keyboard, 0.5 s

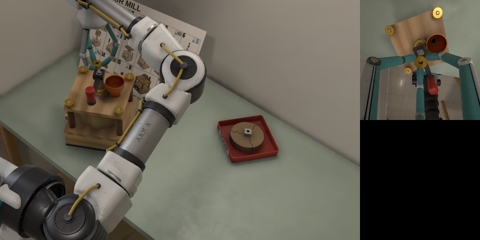R -172 982 1104, 0 100 0, 55 0 -84, 23, tips 0 -16 199, 16 10 199, -16 9 199. Camera 1272, 5 74 67, 100 -7 0

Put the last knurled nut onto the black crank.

> d2 f10 w6 q7 x15
